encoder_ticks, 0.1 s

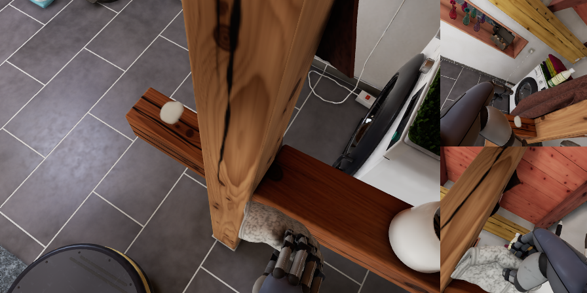R joints -46 43 40 121 -140 -5 -154, 443 -474 108, 87 9 -48, 48 -14 86, 24, tips 17 28 124, 22 67 125, 5 67 125, -12 65 122, -28 63 109. L joints 58 42 -24 112 79 -74 89, 543 105 297, -2 -93 -38, -96 -8 26, 96, tips 15 12 123, 21 -106 124, 4 -106 125, -13 -107 122, -28 -104 102. Torso joints 666. Camera 329 -416 676, 35 19 -92, 48 -88 0
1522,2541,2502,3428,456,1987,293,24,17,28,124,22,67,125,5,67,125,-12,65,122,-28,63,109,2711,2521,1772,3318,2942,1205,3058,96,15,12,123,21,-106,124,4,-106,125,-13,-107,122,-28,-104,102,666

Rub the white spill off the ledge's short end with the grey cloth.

1443,2561,2484,3458,469,1891,332,10,17,65,107,20,43,116,5,53,120,-12,60,120,-28,63,109,2711,2521,1771,3316,2941,1205,3057,96,15,12,123,21,-106,124,4,-106,125,-13,-107,122,-28,-104,102,666
